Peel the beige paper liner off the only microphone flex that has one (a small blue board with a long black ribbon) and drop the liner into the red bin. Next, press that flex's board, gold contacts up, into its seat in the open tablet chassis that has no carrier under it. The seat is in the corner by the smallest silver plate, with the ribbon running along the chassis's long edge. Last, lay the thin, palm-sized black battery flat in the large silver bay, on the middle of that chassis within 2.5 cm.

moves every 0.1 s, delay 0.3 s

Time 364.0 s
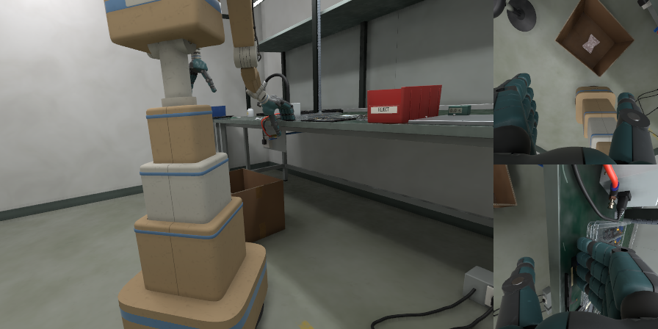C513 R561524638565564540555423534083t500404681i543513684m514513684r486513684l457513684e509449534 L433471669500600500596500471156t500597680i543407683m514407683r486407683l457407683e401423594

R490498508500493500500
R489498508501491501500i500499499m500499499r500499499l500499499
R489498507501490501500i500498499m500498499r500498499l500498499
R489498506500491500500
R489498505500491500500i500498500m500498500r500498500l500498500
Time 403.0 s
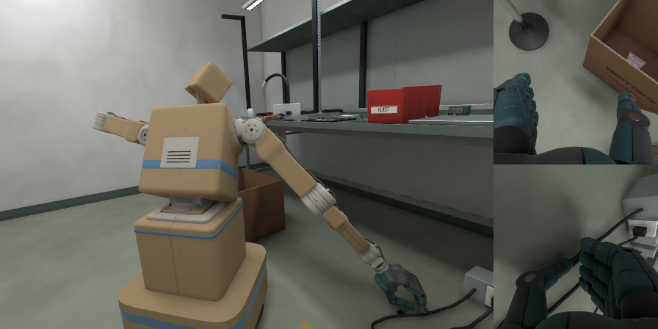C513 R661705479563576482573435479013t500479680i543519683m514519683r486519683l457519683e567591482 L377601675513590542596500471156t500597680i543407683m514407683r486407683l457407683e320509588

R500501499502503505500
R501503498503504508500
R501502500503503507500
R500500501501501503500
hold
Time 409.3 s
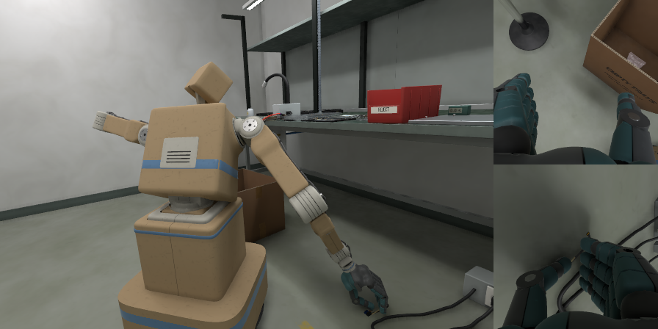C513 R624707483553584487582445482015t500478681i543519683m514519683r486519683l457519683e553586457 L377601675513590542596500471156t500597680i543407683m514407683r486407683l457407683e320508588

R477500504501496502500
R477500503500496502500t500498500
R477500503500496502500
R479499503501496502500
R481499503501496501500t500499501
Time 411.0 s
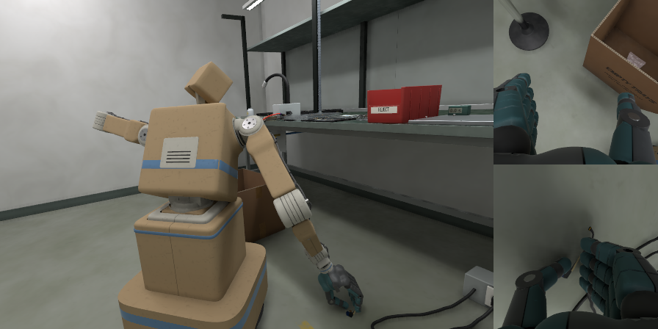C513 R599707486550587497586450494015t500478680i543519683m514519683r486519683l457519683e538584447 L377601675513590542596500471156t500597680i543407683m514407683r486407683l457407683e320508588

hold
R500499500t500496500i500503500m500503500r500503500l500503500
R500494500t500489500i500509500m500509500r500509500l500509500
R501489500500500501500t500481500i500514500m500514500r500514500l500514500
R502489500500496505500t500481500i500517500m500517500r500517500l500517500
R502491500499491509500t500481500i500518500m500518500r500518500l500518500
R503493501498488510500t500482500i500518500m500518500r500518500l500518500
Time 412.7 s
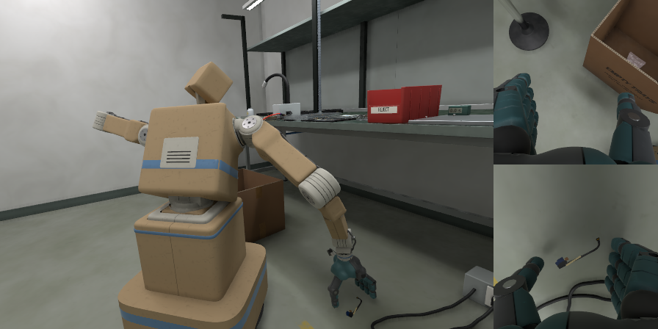C513 R602700488512599501593488535131t500421681i543577684m514577684r486577684l457577684e560569448 L377601675513590542596500471156t500597680i543407683m514407683r486407683l457407683e320508588

R500498500500498502500
hold
hold
hold
R503505499500494500500t500506500i500495500m500495500r500495500l500495500
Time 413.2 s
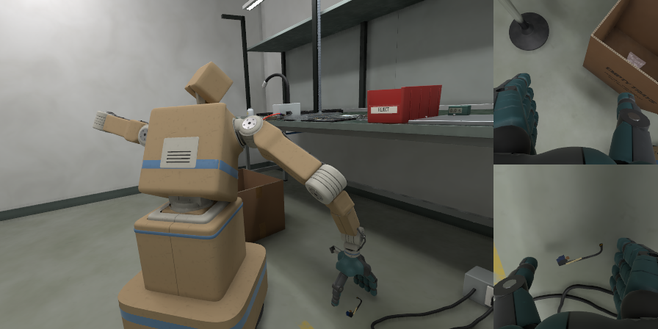C513 R602698489499600500588500547149t500411680i543586684m514586684r486586684l457586684e566567453 L377601675513590542596500471156t500597680i543407683m514407683r486407683l457407683e320508588

R506511497499488500500t500512500i500489500m500489500r500489500l500489500
R507514496499486500500t500505501i500499500m500499500r500499500l500499500
R507514496499486500500t500512503i500497501m500497501r500497501l500497501
R507513496500487500500t500503500i500497500m500497500r500497500l500497500
R506512497500488500500t500503499i500496499m500496499r500496499l500496499
R504507497499492500500
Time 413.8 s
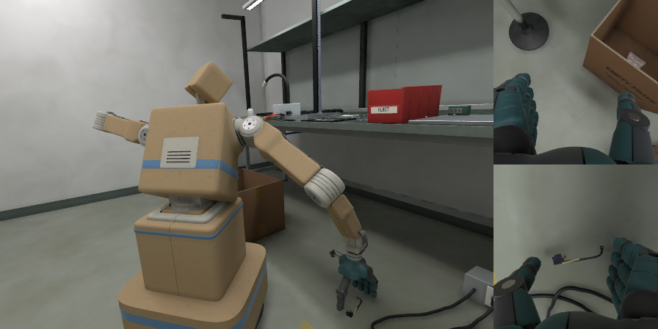C513 R604703488499600499580501560135t500418681i543579684m514579684r486579684l457579684e565572455 L377601675513590542596500471156t500597680i543407683m514407683r486407683l457407683e320508588

Ri500501500m500501500r500501500l500501500
Rt500512501i500495501m500495501r500495501l500495501
R500498500t500500499i500497500m500497500r500497500l500497500
Rt500506501i500497500m500497500r500497500l500497500
Rt500496499i500500499m500500499r500500499l500500499
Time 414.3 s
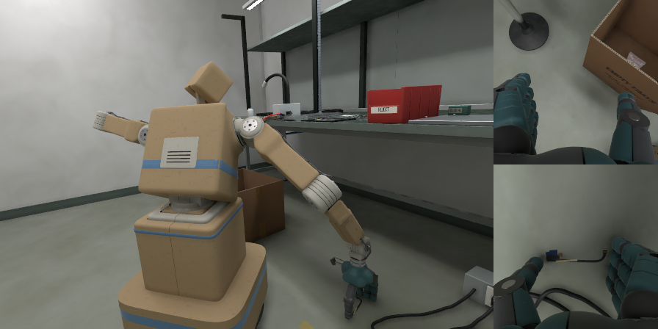C513 R607708487499600498568502573129t500422681i543577683m514577683r486577683l457577683e564578460 L377601675513590542596500471156t500597680i543407683m514407683r486407683l457407683e320508588

R500499500
R500500500
R500502500
R500502500t500498500
R500502500
R500502500
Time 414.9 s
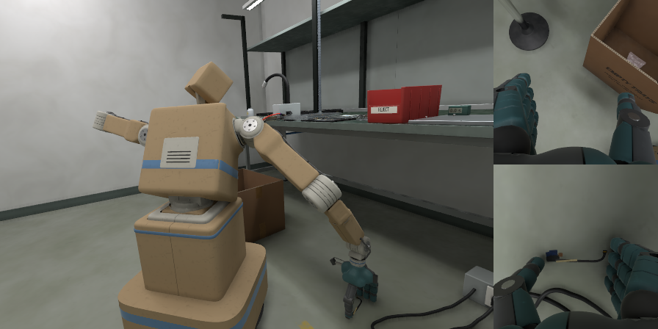C513 R607708487499600498569502573124t500424680i543574683m514574683r486574683l457574683e564578460 L377601675513590542596500471156t500597680i543407683m514407683r486407683l457407683e320508588

R500502500
R500499500
hold
R500498500
hold
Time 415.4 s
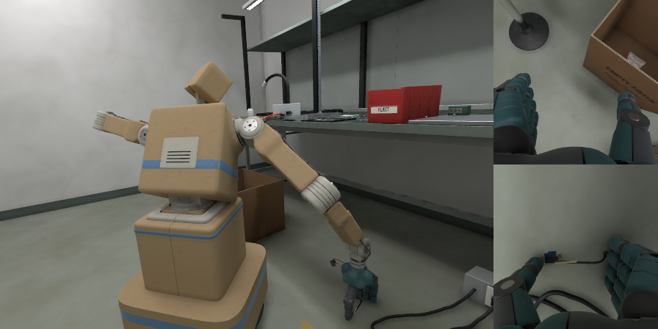C513 R607710487499600499569502573126t500422680i543574683m514574683r486574683l457574683e564579461 L377601675513590542596500471156t500597680i543407683m514407683r486407683l457407683e320508588

hold
hold
hold
R500499500
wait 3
R499498500
R499498501501500500500
R499498501
R499500500501500499500
R499501500
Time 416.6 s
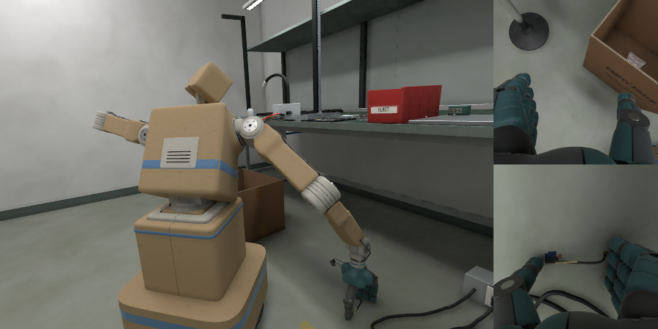C513 R607710487499600498569502573126t500422680i543574683m514574683r486574683l457574683e564579461 L377601675513590542596500471156t500597680i543407683m514407683r486407683l457407683e320508588

R500501500501500500500
hold
hold
hold
R500500500500500500500l500501500
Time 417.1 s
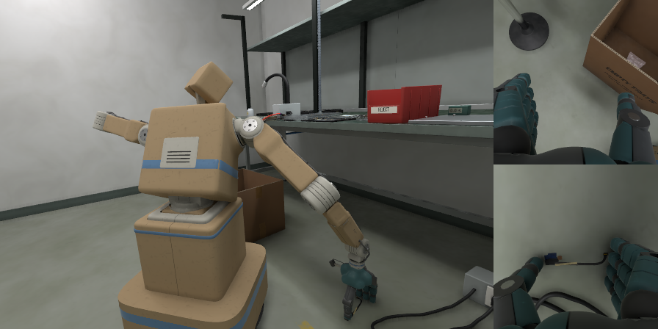C513 R607710487500600500569500573126t500422680i543574683m514574683r486574683l457574683e563579460 L377601675513590542596500471156t500597680i543407683m514407683r486407683l457407683e320508588

R500499500499500499500l500501501
hold
hold
Rt500503500i500496500m500496500r500496500l500496500
Rt500509500i500490500m500490500r500490500l500490500
Rt500502500i500499500m500499500r500499500l500499500
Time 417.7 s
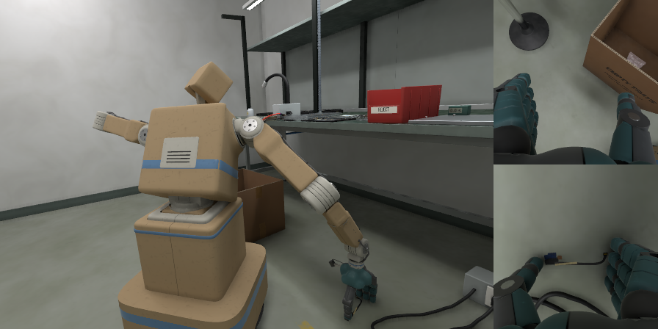C513 R607710487501600500569500573126t500422680i543574683m514574683r486574683l457574683e563579460 L377601675513590542596500471156t500597680i543407683m514407683r486407683l457407683e320508588

Rt500506501i500498501m500498501r500498501l500498501
Rt500510501i500496501m500496501r500496501l500496501
Rt500512501i500494501m500494501r500494501l500494501
hold
Rt500509501i500496500m500496500r500496500l500496500
Ri500496500m500496500r500496500l500496500
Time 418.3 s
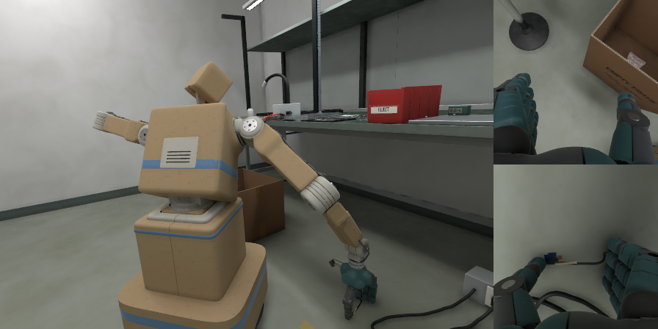C513 R607710487501600500569500573114t500429681i543568684m514568684r486568684l457568684e563579460 L377601675513590542596500471156t500597680i543407683m514407683r486407683l457407683e320508588

Rt500507500i500495500m500495500r500495500l500495500
Rt500507500
Rt500507500i500496500m500496500r500496500l500496500
Rt500508500i500495500m500495500r500495500l500495500
Rt500508500i500495500m500495500r500495500l500495500
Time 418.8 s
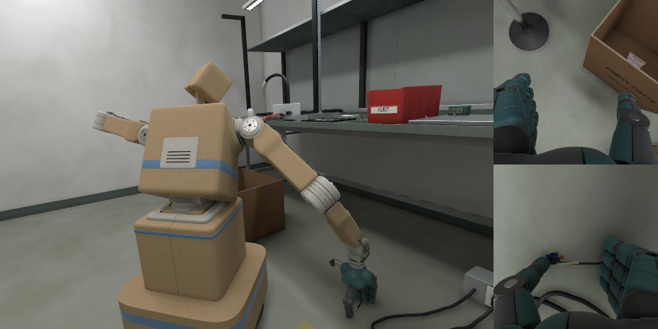C513 R607710487500600499569500573101t500436681i543563684m514563684r486563684l457563684e563579460 L377601675513590542596500471156t500597680i543407683m514407683r486407683l457407683e320508588

Rt500508500i500495500m500495500r500495500l500495500
Rt500508500i500495500m500495500r500495500l500495500
Rt500508500i500495500m500495500r500495500l500495500
Ri500495500m500495500r500495500l500495500
hold
